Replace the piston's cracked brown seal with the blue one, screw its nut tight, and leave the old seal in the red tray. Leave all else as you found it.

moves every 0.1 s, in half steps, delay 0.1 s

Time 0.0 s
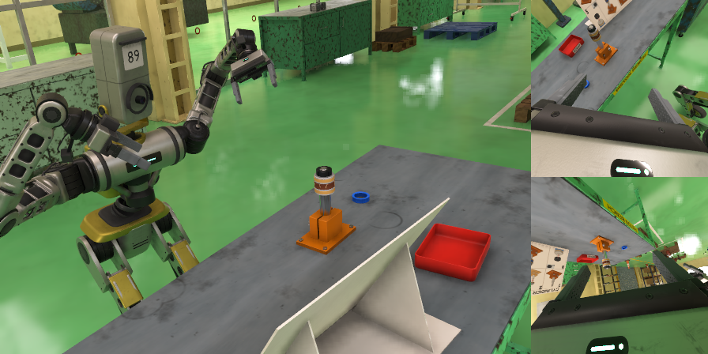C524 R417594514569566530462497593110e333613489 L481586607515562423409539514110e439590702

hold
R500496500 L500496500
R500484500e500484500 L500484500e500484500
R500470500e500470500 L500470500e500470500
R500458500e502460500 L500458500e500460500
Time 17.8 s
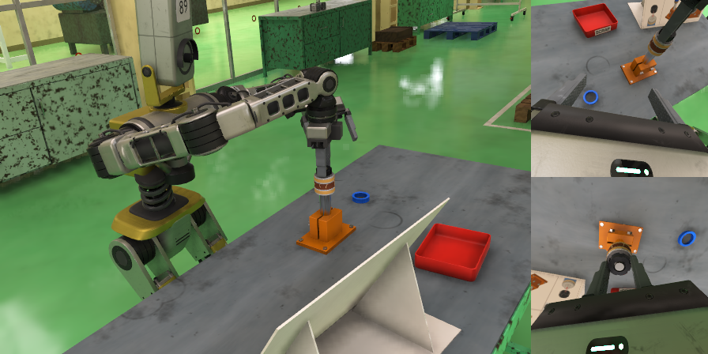C524 R521616522500600500511500599037e458574489 L533614566521567428404500473110e505602671

R500500500502390500500
R500500500502390500500
R500500500502390500500
R500500500500390500500
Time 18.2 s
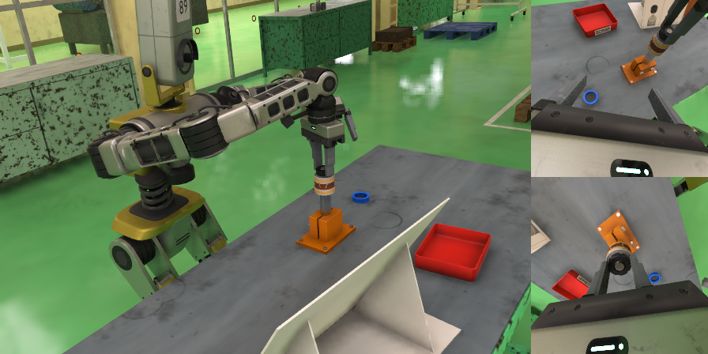C524 R521616522500600500434500575037e458576489 L532614566521567428404500473110e505602671

R500500500500390500500
R500500500500390502500
R500500500500390502500
R500500500500390502500
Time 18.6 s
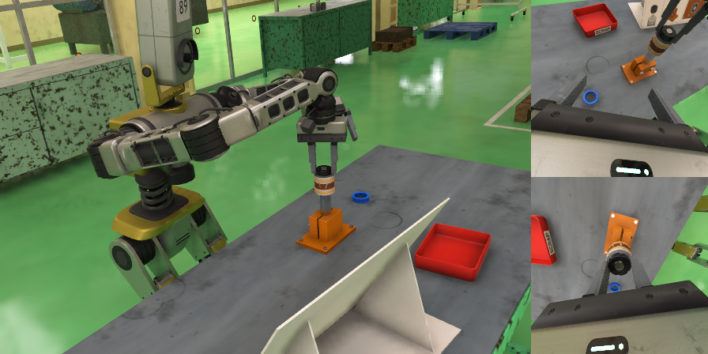C524 R521616522500600500401500511037e458577489 L532614566521567428404500473110e505602671

R498500500500390502500
R498500500500390502500
R500500500500390502500
R500500500500390502500
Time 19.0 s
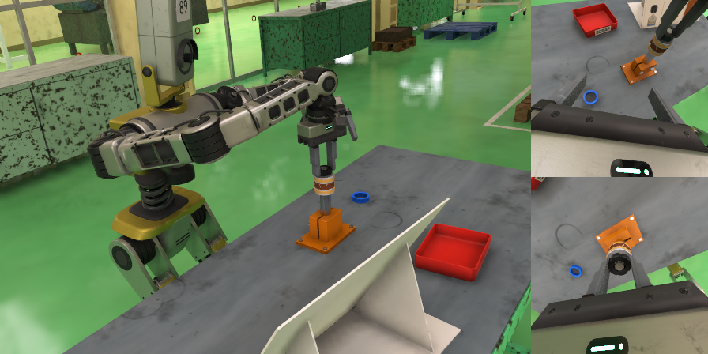C524 R521615522500600500425500434037e459578489 L533614566521567428404500473110e505602671

R500500500500390500500
R500500500500390500500
R498500500500414500500
R500500500500458500500
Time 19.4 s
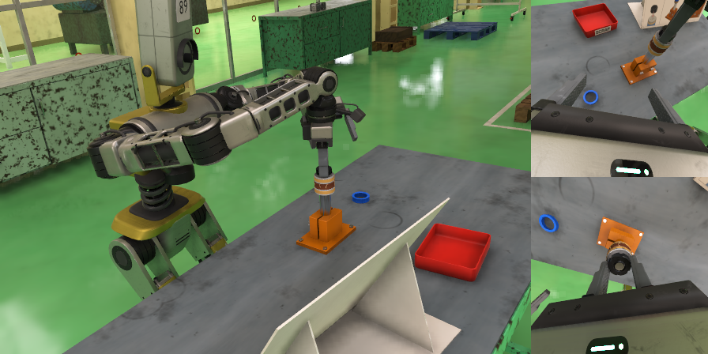C524 R521615522500600500499500400037e459579489 L533614566521567428404500473110e505602671

hold
hold
hold
R498500500500500500510
hold
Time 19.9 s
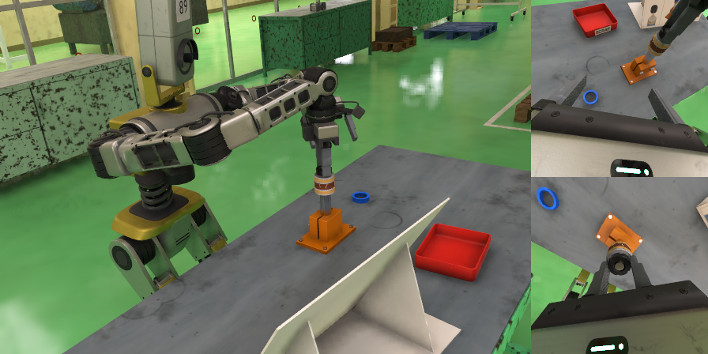C524 R521615522500600500517500401037e459579489 L533614566521567428404500473110e505602671

R500500500
hold
R500500500500524500500
R500500500500564500500
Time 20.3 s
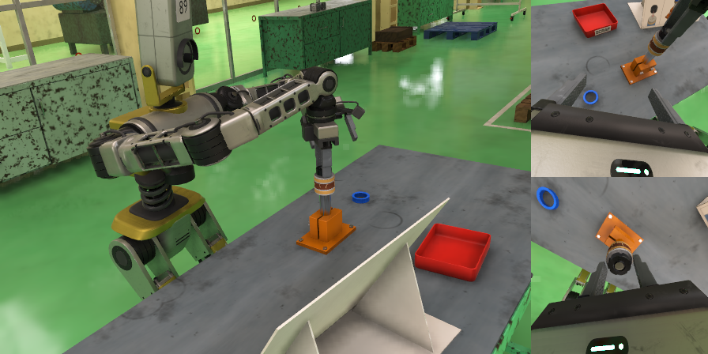C524 R521615522500600500517500401047e459579489 L533614566521567428404500473110e505602671

R500500500500592500500
R500500500500600500500
R500500500500602500500
R500498500500602500500
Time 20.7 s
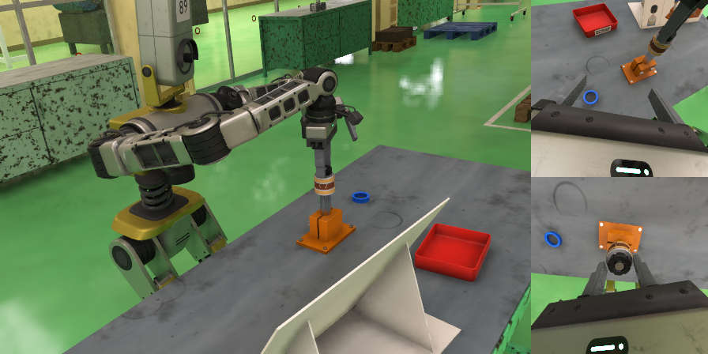C524 R520615522500600500458500409047e459578489 L533614566521567428404500473110e505602671

R500500500500602500500
R500500500500602500500
R500500500500600500500
R500500500500600500500
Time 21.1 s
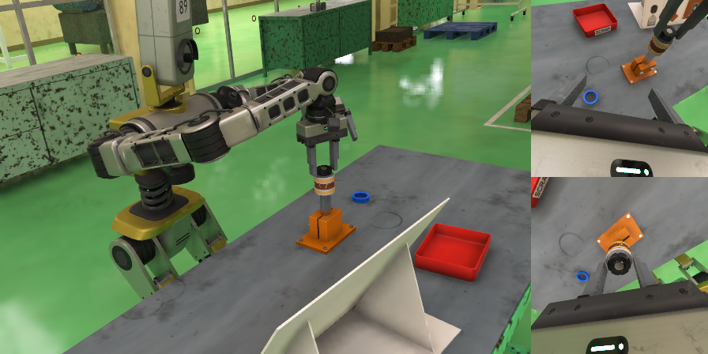C524 R520615522500600500406500465047e458577489 L533614566521567428404500473110e505602671

R500500500500602500500
R500500500500602500500
R500500500500602500500
R500500498500602500500
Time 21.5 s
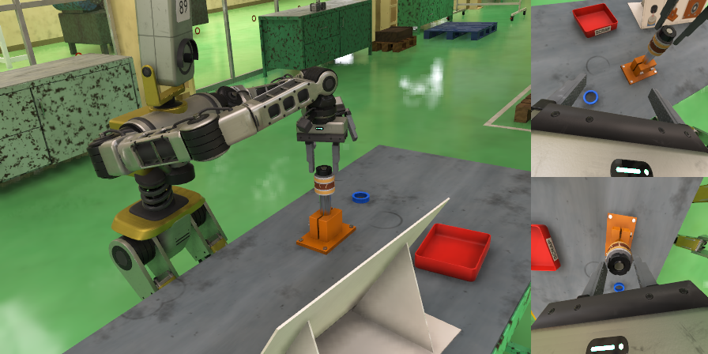C524 R520615522500600500408500540047e458576489 L532614566521567428404500473110e505602671

R500500498500602500500
R500500500500600500500
R500500502500600500500
R500500500500602500500
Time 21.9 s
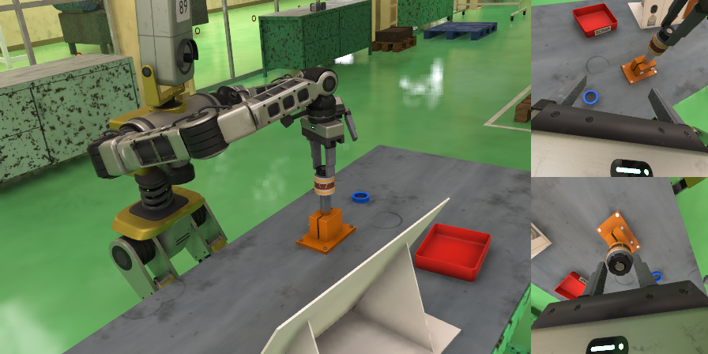C524 R520615522500600500471500596047e458575489 L532614566521567428404500473110e505602671

R500500500500602500500
R500500500500602500500
R500500500500602500500
R500500500500600500500
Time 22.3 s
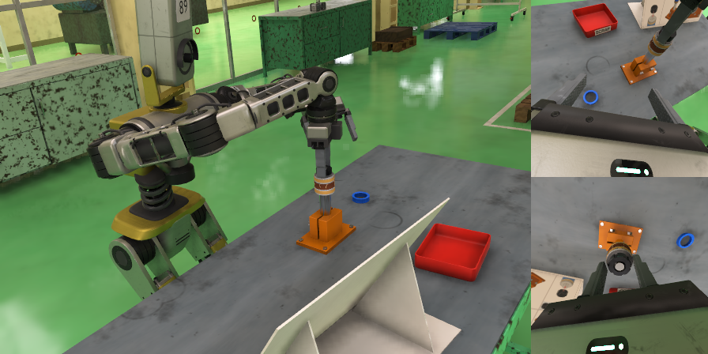C524 R520615522500600500538500593047e458574489 L532614566521567428404500473110e505602671

R500500500500600500500
R500500500500602500500
R500500500500602500500
R500498500500602500500
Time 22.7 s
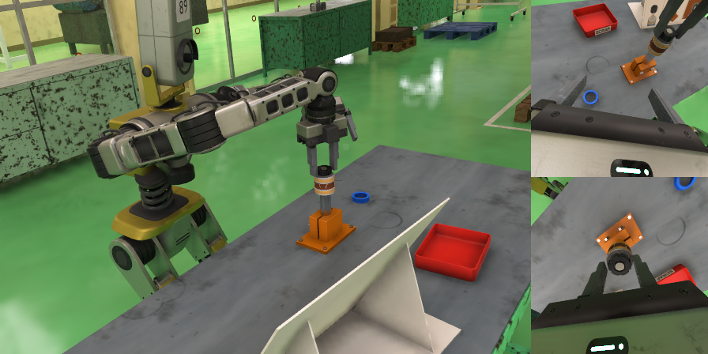C524 R520615522500600500592500540047e457572489 L532614566521567428404500473110e505602671

R500500500500578502500
R500500500500536502500
R500500500500508500500
hold
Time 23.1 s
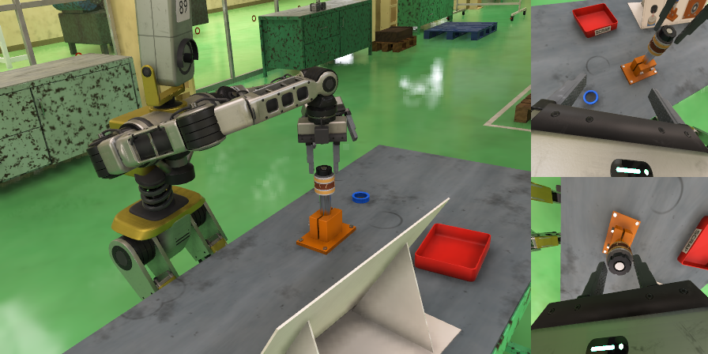C524 R521615522500600500599500486047e457571490 L533614566521567428404500473110e505602671

R500500500500500500460
R500500500500500500460
R500500500500500500460
hold
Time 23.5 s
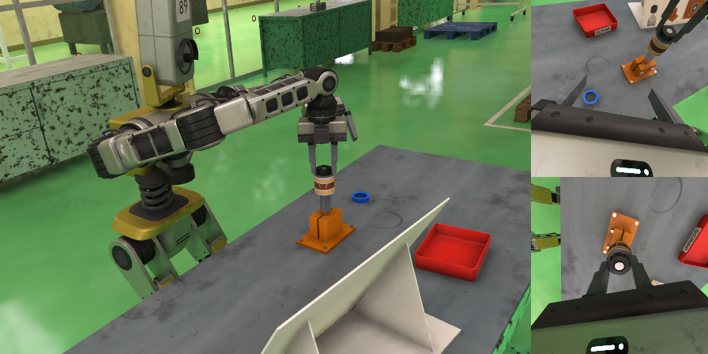C524 R521615522500600500599500486037e457571490 L533614566521567428404500473110e505602671

R500500500500474500500
R500500500500430500500
R500500500500400500500
R500500500500392500500
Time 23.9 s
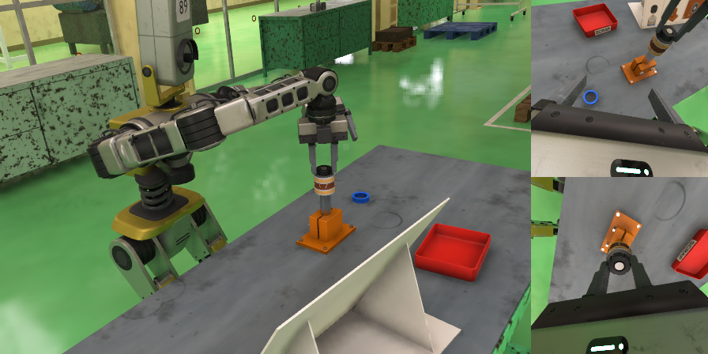C524 R521615522500600500599500511037e457572490 L533614566521567428404500473110e505602671

R498500500500390500500
R498500500500390500500
R498500500500390500500
R498500500500390500500
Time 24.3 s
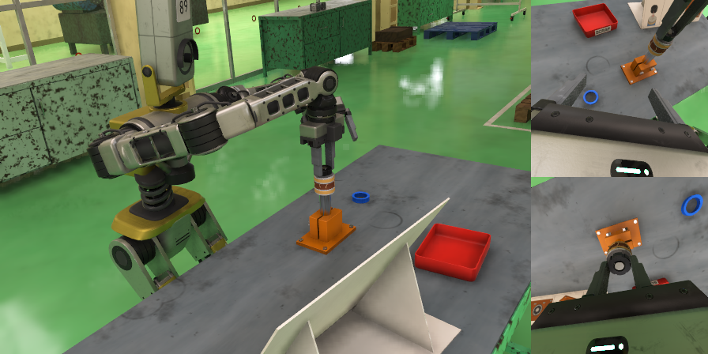C524 R521615522500600500551500586037e458574489 L533614566521567428404500473110e505602671

R498500500500390500500
R498500500500390500500
R498500500500390500500
R498500500500390500500
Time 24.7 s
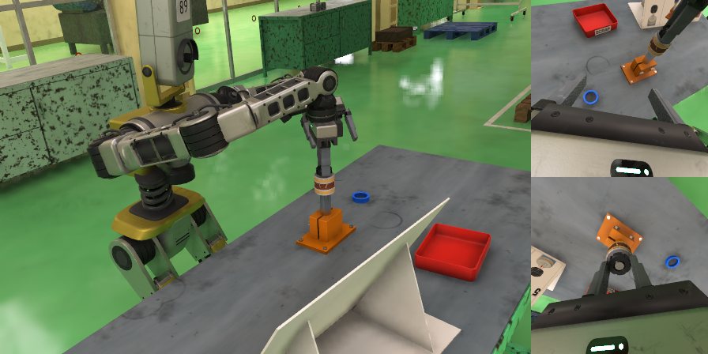C524 R521615522500600500480500598037e458575489 L533614566521567428404500473110e505602671

R498500500500390500500
R498500500500390500500
R498500498500390500500
R498500498500390500500
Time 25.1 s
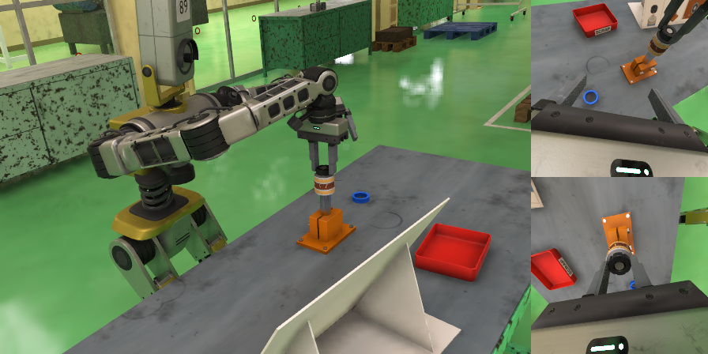C524 R521615522500600500414500551037e458576489 L533614566521567428404500473110e505602671

R498500498500390502500
R498500498500390502500
R500500498500390500500
R500500498500390500500
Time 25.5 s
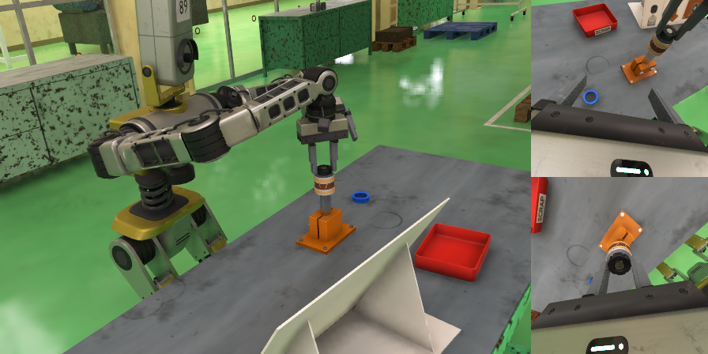C524 R521615522500600500408500461037e459578489 L533614566521567428404500473110e505602671

R500500498500390500500
R500500498500390500500
R500500500500390500500
R500500500500390500500
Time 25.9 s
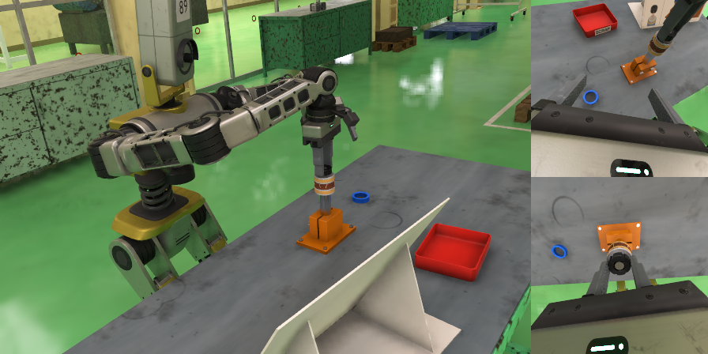C524 R520615522500600500458500409037e459578489 L532614566521567428404500473110e505602671

R500500500500414500500
R500500500500460500500
R500500500500490500500
hold
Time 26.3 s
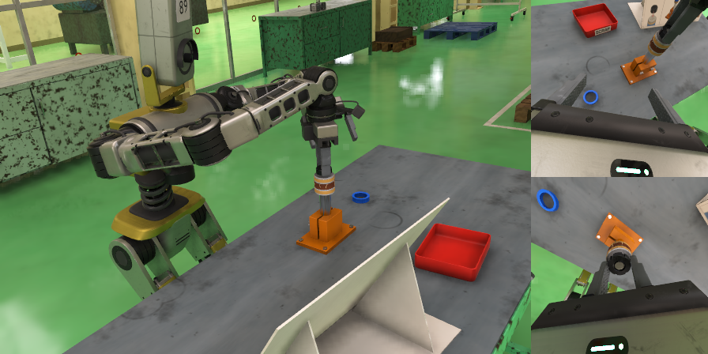C524 R520615522500600500516500401037e459579489 L533614566521567428404500473110e505602671

hold
R500500500500500500510
hold
hold
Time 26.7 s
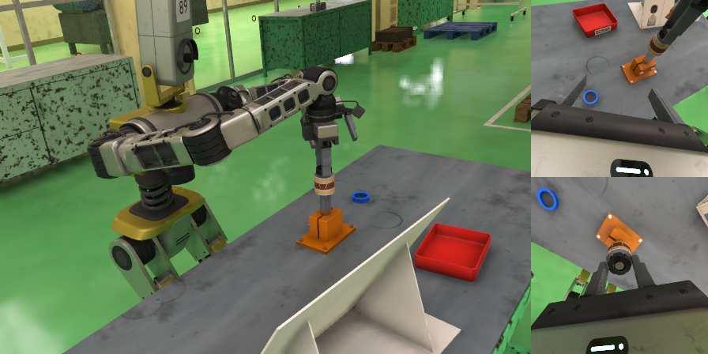C524 R520615522500600500516500401047e459579489 L532614566521567428404500473110e505602671

hold
R500500500500526500500
R500500500500570500500e498488500
R500500500500598500500e496474502
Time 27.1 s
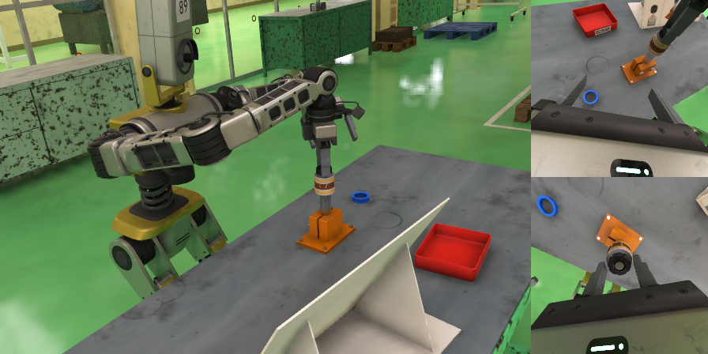C524 R521615522500600500492500400047e459578489 L533614566521567428404500473110e505602671

R500500500500608500500
R500500500500610500500
R500500500500610500500
R500500500500610500500
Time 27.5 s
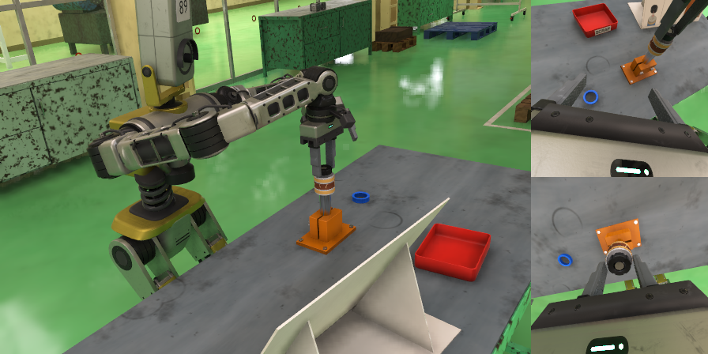C524 R520615522500600500428500431047e458575489 L533614566521567428404500473110e505602671

R500500500500610500500
R500500500500610500500
R500500500500610500500
R500500500500610500500
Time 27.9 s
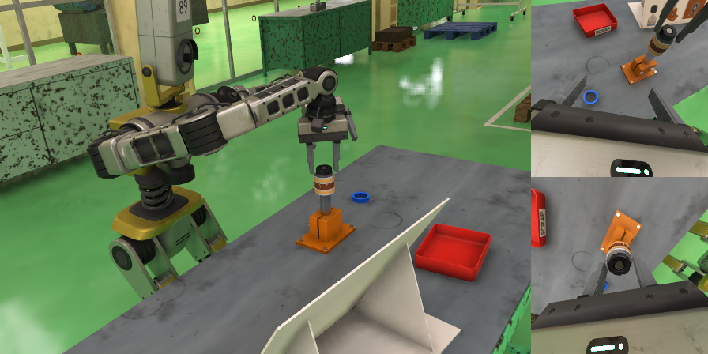C524 R520615522500600500400500507047e458574489 L533614566521567428404500473110e505602671

R500500500500610500500
R500500500500610500500
R500500500500610500500
R500498500500608500500
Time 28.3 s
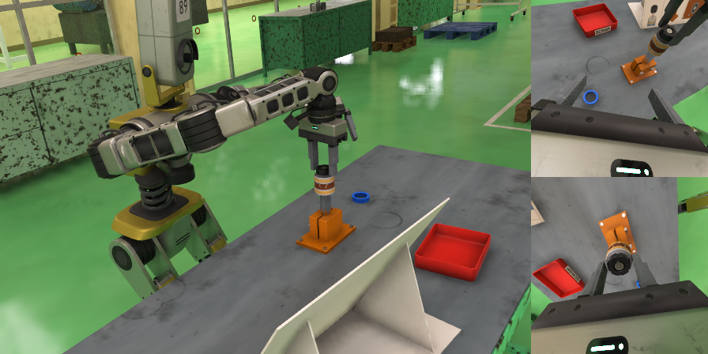C524 R521615522500600500438500579047e457572490 L532614566521567428404500473110e505602671

R500500500500608500500
R500500498500610500500
R500500500500610500500
R500500500500610500500e496482504
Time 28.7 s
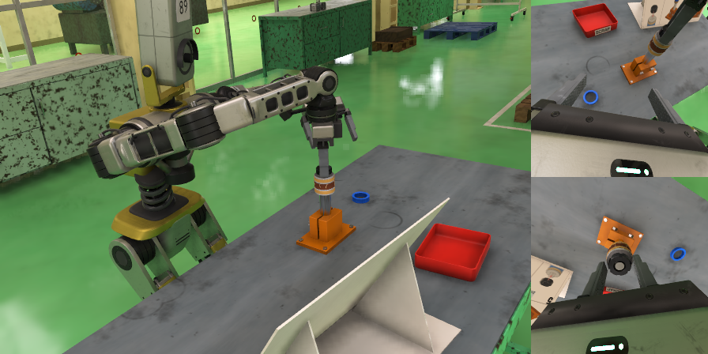C524 R521615522500600500517500599047e457571490 L533614566521567428404500473110e505602671

R500500500498610500500
R500500500498610500500
R500500500500610500500
R500500500500610500500
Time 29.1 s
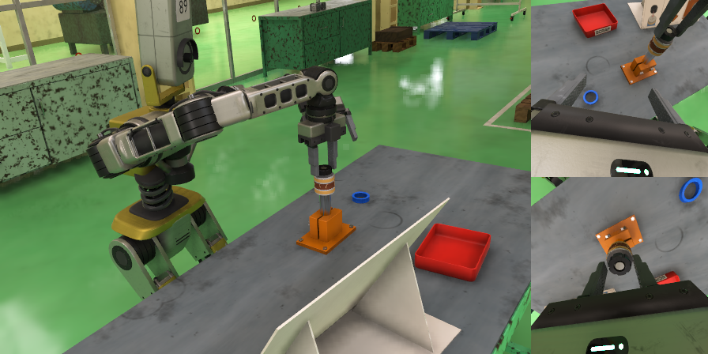C524 R521615522500600500585500553047e456567491 L532614566521567428404500473110e505602671

R500500500500610500500
R500500502500584500500
R500500500500540500500
hold
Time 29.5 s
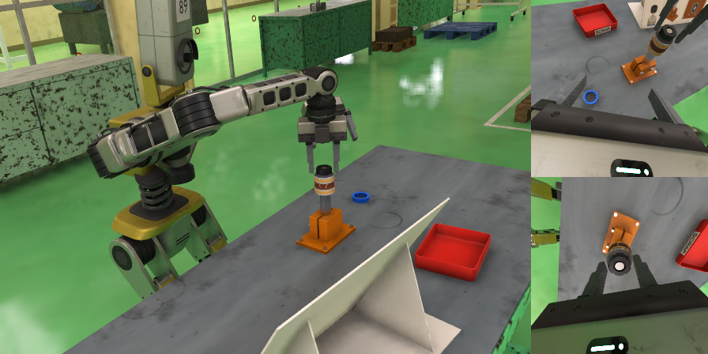C524 R521615522500600500599500488047e455565492 L532614566521567428404500473110e505602671

hold
R500500500500498500460
R500500500500500500460
R500500500500500500463
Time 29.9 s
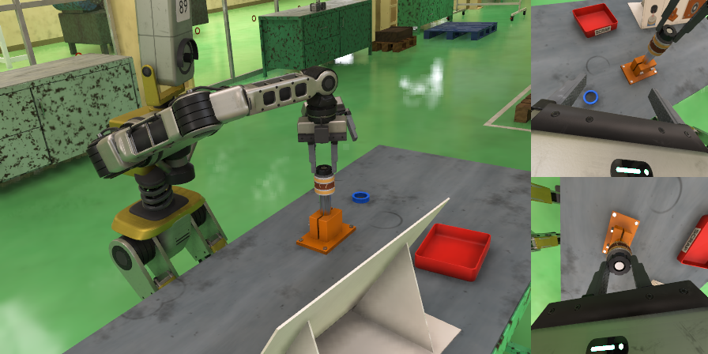C524 R521615522500600500599500487037e455565492 L533614566521567428404500473110e504602671

hold
R500500500500474500500
R500500500500430500500
R500500500500400500500
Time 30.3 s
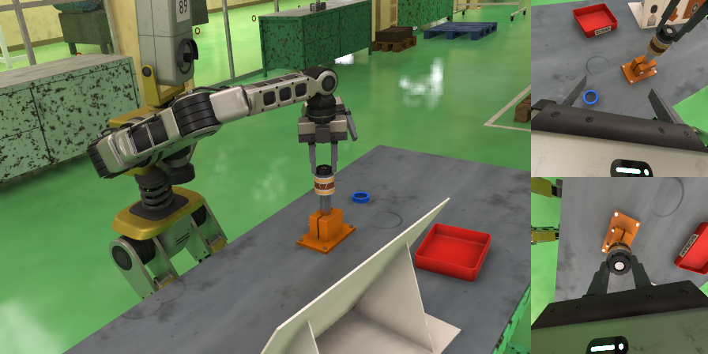C524 R521615522500600500600500502037e455565492 L533614566521567428404500473110e504602671

R500500500500392500500
R498500500500390500500
R498500500500390500500
R498500500500390500500
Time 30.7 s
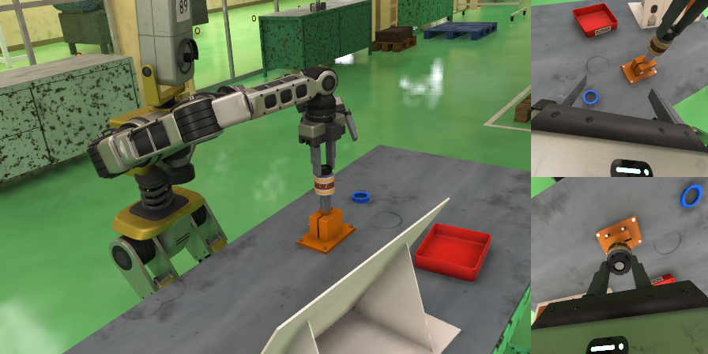C524 R521615522500600500567500574037e456568490 L533614566521567428404500473110e504602671

R498500500500390500500
R498500500500390502500
R498500500500390502500
R498500500500390500500
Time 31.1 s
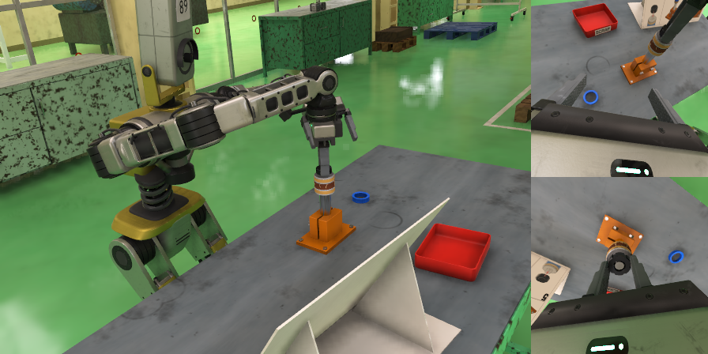C524 R521615522500600500490500599037e457570490 L533614566521567428404500473110e505602671

R498500500500390500500
R498500500500390500500
R498500500500390500500
R498500500500390500500
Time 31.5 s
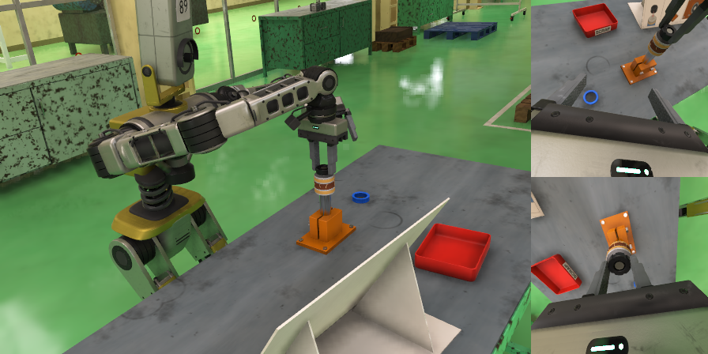C524 R521615522500600500414500551037e457573489 L533614566521567428404500473110e504602671

R498500500500390500500
R498500498500390500500
R500500498500390500500
R500500498500390500500
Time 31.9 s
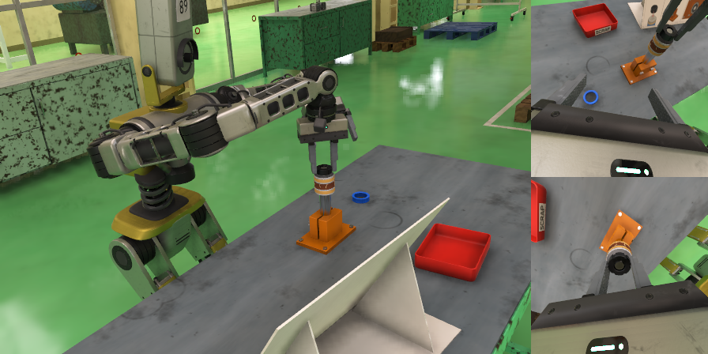C524 R521615522500600500402500480037e458574489 L533614566521567428404500473110e504602671

R500500498500390500500
R500500500500390500500
R500500500500390500500
R500500500500390500500
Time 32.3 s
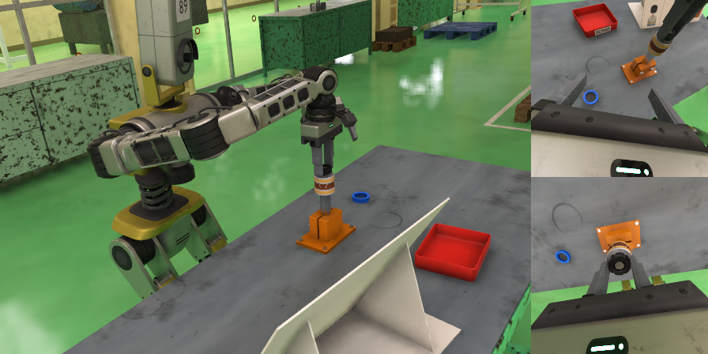C524 R521615522500600500458500409037e458576489 L532614566521567428404500473110e505602671

R500500500500390500500
R500500500500414500500
R500500500500460500500
R500500500500490500500
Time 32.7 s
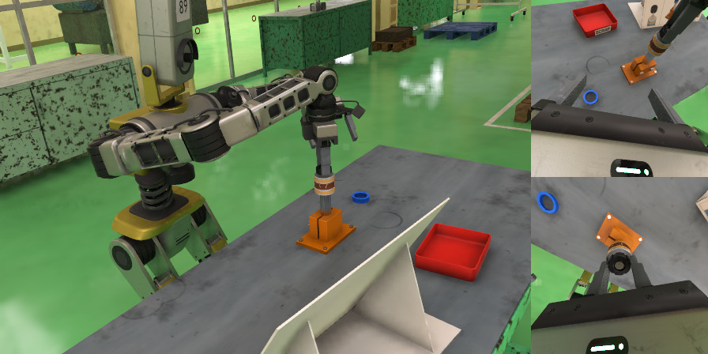C524 R520615522500600500516500401037e459577489 L533614566521567428404500473110e505602671

hold
hold
R500500500500500500510
hold
hold
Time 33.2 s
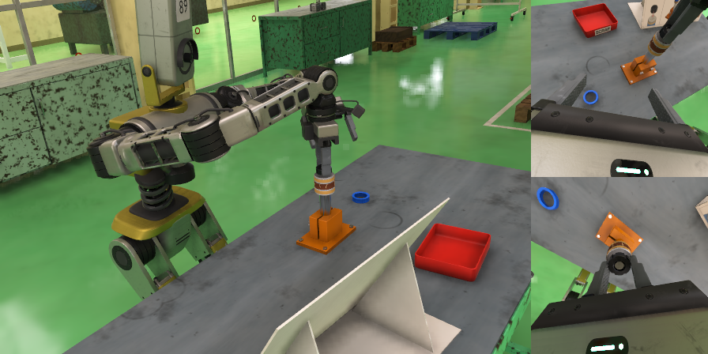C524 R520615522500600500517500401047e459577489 L533614566521567428404500473110e505602671

hold
R500500500500524500500
R500500500500564500500
R500500500500592500500
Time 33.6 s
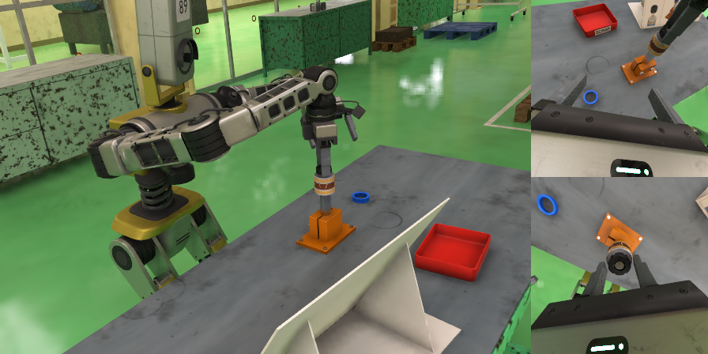C524 R520615522500600500503500400047e459577489 L532614566521567428404500473110e505602671

R500500500500600500500
R500500500500602500500
R500498500500602500500e496488500
R500500500500602500500
